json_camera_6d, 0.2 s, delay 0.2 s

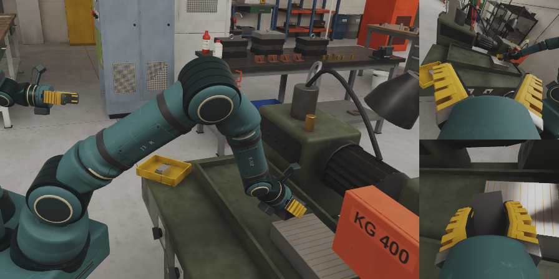R 227 185 1030, 57 44 69, 58 37 -72, 48. L -417 -123 1108, 99 9 9, 8 12 -99, 87. Camera 732, 5 -91 -42
{"right": {"position": [0.227, 0.185, 1.030], "rotation": [0.576, -0.816, 0.044, 0.582, 0.372, -0.723], "gripper": 0.048}, "left": {"position": [-0.417, -0.123, 1.108], "rotation": [0.100, -0.989, -0.111, 0.076, 0.119, -0.990], "gripper": 0.087}}

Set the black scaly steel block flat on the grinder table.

{"right": {"position": [0.293, 0.228, 0.989], "rotation": [0.646, -0.760, -0.073, 0.385, 0.407, -0.829], "gripper": 0.038}, "left": {"position": [-0.418, -0.123, 1.108], "rotation": [0.100, -0.989, -0.111, 0.075, 0.119, -0.990], "gripper": 0.087}}
